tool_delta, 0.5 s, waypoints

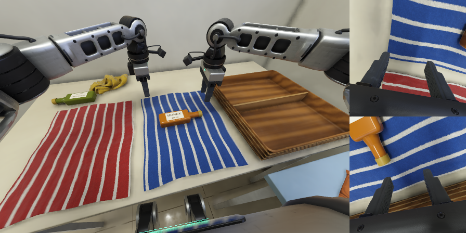R 126 299 385, 0 100 0, -9 0 100, 50. L -123 298 419, 0 100 0, 25 0 -97, 58. Base. Head -9 49. Camera 383, 0 75 66, 100 0 0

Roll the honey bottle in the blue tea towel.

R509571520501500487485 L509492536501500500477 B500500500
